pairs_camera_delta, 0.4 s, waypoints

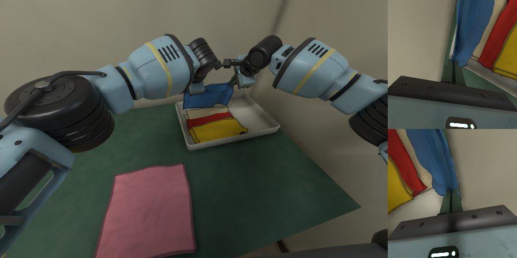R 173 -208 594, -18 9 98, -18 -98 5, 2. L -15 -170 560, -17 10 98, 20 98 -7, 4. Base. Head -5 45. Camera 447, 0 -71 -71

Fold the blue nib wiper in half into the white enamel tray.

R: position x=+1 y=-3 z=+3 rotation rx=+0.2 ry=+0.2 rz=+0.1 grip=-1 | L: position x=+0 y=-2 z=+4 rotation rx=+0.1 ry=+0.0 rz=+0.0 grip=-1 | base forward=+0 left=+0 turn_left=+0.0
